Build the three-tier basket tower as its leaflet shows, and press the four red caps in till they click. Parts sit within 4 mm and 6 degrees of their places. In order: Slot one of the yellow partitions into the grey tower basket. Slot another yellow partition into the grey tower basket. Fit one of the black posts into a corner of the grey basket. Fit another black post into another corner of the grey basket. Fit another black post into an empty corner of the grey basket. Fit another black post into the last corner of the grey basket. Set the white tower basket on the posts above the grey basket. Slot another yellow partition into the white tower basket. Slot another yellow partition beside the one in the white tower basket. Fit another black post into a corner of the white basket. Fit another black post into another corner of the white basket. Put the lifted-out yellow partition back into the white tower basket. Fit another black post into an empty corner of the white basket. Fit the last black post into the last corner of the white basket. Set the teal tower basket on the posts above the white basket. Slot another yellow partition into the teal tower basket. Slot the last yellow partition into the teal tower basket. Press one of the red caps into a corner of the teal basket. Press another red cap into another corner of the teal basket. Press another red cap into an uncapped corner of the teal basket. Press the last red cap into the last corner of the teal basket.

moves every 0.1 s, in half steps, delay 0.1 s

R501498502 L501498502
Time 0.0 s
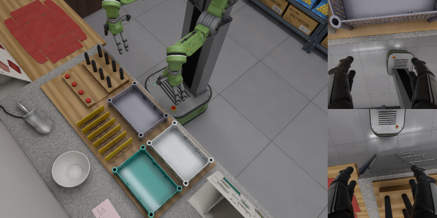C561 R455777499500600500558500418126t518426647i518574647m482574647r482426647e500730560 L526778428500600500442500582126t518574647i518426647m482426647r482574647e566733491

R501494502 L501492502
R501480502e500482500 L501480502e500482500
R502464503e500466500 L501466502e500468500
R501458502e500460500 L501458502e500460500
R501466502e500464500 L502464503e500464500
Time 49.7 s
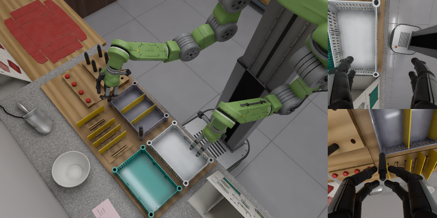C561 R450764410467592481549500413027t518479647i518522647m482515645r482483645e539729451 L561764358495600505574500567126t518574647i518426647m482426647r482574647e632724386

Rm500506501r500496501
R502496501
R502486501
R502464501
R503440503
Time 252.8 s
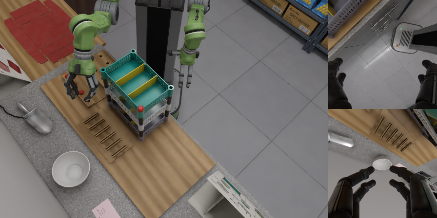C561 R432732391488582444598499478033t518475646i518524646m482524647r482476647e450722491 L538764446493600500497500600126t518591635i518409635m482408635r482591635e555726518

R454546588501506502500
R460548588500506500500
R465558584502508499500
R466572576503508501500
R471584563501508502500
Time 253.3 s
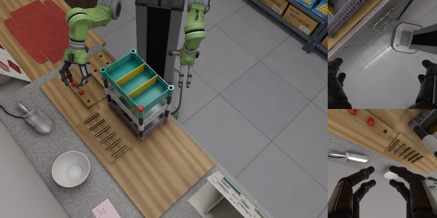C561 R420750416484582445596500472033t518475646i518524646m482524647r482476647e451733513 L538764446493600500497500600126t518591635i518409635m482408635r482591635e555726518

R479594551500508500500
R486598537500506500500
R491598524501506502500
R495582513501506502500
R500560509
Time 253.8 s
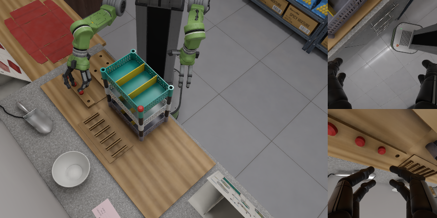C561 R417775422481582446594500466033t518475646i518524646m482524647r482476647e455741526 L538764446493600500497500600126t518591635i518409635m482408635r482591635e555726518

R502534505
R502512504
R501500502
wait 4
R503496501
hold
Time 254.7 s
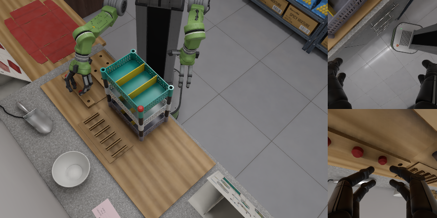C561 R417778423480582446594500466033t518475646i518524646m482524647r482476647e455742527 L538764446493600500497500600126t518591635i518409635m482408635r482591635e555726518

hold
R501512502
R500526500
R500528500
R501524502
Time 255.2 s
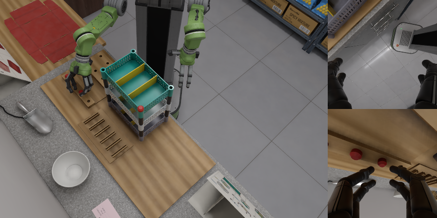C561 R417781422481582446594500466033t518475646i518524646m482524647r482476647e455743528 L538764446493600500497500600126t518591635i518409635m482408635r482591635e555726518

R501514502
R502504504
hold
Ri500501501
Rt500502501i500499501m500497500r500504500
Rt500504501i500497501m500495500r500506500
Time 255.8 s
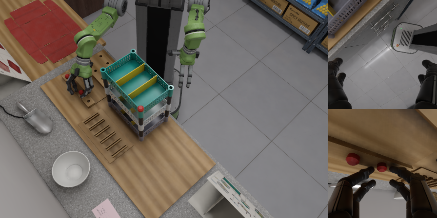C561 R417783422481582446594500466032t518475646i518524646m482524647r482477647e455743528 L538764446493600500497500600126t518591635i518409635m482408635r482591635e555726518

Ri500496501m500495500r500506500
Rt500506500i500495500m500494500r500506500
Rt500506500i500494500m500494500r500506500
Rt500506500m500494500r500506500
Rt500501500i500494500m500494500r500506500
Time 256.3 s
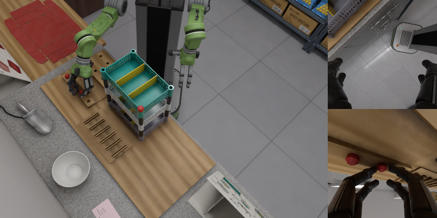C561 R417783422481582446594500466022t518482647i518520647m482515647r482486647e455743528 L539764446493600500497500600126t518591635i518409635m482408635r482591635e555726518

Ri500494500m500494500r500506500
Ri500494499m500494499r500506499
Ri500493499m500494499r500506499
Ri500498499m500495500r500505500
Rm500496500
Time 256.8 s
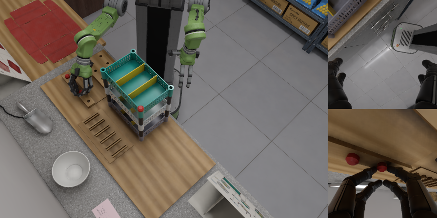C561 R418783422481582446594500466020t518481647i518518647m482508647r482493647e455743528 L539764446493600500497500600126t518591635i518409635m482408635r482591635e555726518

Rt501513495i500483493m500486493r500515492
Rt501524489i500467484m500471481r500530480
R499500503t501532482i500457473m500461469r500539468
R501478502i500459474m500463471r500538470
R501450502
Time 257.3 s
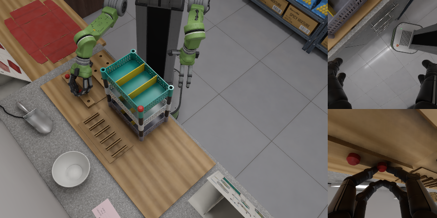C561 R417780422480582446594500466015t519484646i518515646m482505645r482496645e455743528 L538764446493600500497500600126t518591635i518409635m482408635r482591635e555726518

R502420504500498500500t500525487i500465481m500469479r500531478
R502402504500496500500t499519491i500473487m500477486r500524485
R501396502500494500500t499522490i500469484m500473483r500528482
R498394501500494500500t500525488i500465481m500469479r500531478
R498394501500494500500t500528485i500462477m500466475r500535474
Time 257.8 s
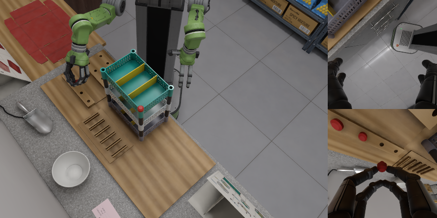C561 R417753422483581445596500470015t518484646i518515646m482505645r482496646e453738522 L538764446493600500497500600126t518591635i518409635m482408635r482591635e555726518

R500394500502494499500t500531483i500459474m500463472r500538471
R504392500502494499500
R511392500500494500500
R526398495500494500500r500537471
R541402488500492500500
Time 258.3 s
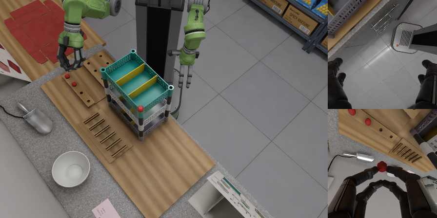C561 R420728422486582444597500475015t518485646i518515646m482505645r482496645e449727511 L538764446493600500497500600126t518591635i518409635m482408635r482591635e555726518

R558418483500492500500
R574432480500492500500t501525487i500465480m500469479r500531478
R586450477500494500500t501518492i500473488m500477487r500523486e522460475 Le500502500
R593464474500494500500t500514494i500479491m500483491r500518490
R600480473499494498500
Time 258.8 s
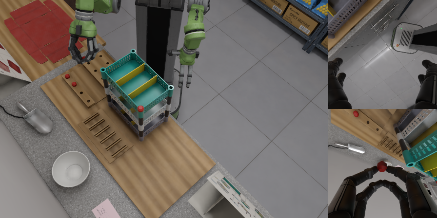C561 R440711415489582444598501481016t519484646i518516646m482506645r482495646e454716503 L538764446493600500497500600126t518591635i518409635m482408635r482591635e555726518

R601488472499492498500i501479491
R599492471
R600492473500494500500i501479491
R600492473499492498500t500517493i501477489m500480489r500520488
R600492473499492498500t500520491i501472487m500476486r500524485
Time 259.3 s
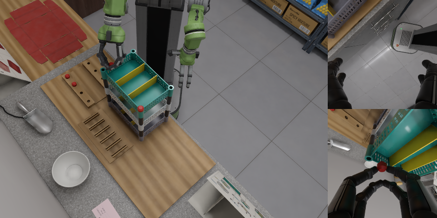C561 R468709407492582443599500487016t518484646i518516646m482506645r482496646e464713496 L538764446493600500497500600126t518591635i518409635m482408635r482591635e555726518

R600492473497494499500t500523490i501469484m500472483r500528482
R598492474497494499500t500525487i501465480m500469479r500531478
R598492474499494498500t501528485i501461476m500465475r500535474
R599490471499494498500t501530483i501458473m500463472r500537471
R599490471497494499500
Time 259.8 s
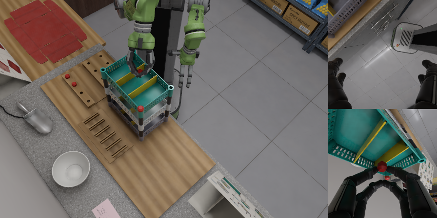C561 R496707398495582443600500492015t519485646i518516646m482505645r482496645e477708487 L539764446493600500497500600126t518591635i518409635m482408635r482591635e555726518

R597494472497492499500t500530483
R593500474499492498500i501458473
R583508476499494498500
R554520484497494499500
R526528495
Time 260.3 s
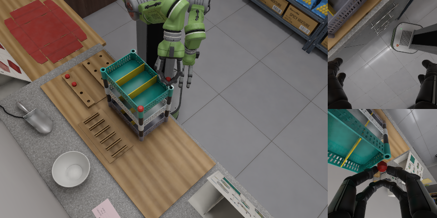C561 R519709391498582443600501497015t519485646i518516646m482505645r482496645e489703481 L539764446493600500497500600126t518591635i518409635m482408635r482591635e555726518

R506520499
Rt500524488i501465480m500469480r500531479
R495500502t500518492i501473487m500477487r500523486
Rt500514495i501479491m500483491r500518491
Ri501479491
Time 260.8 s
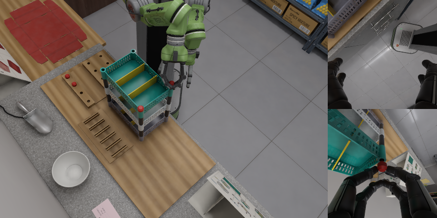C561 R520712391499582442600500498016t519484646i518516646m482506645r482496646e489705481 L539764446493600500497500600126t518591635i518409635m482408635r482591635e555726518

Rt500515494i501479491r500518490
R497500503i501479491
Ri502479491
R495498504i502479491
Ri502479491
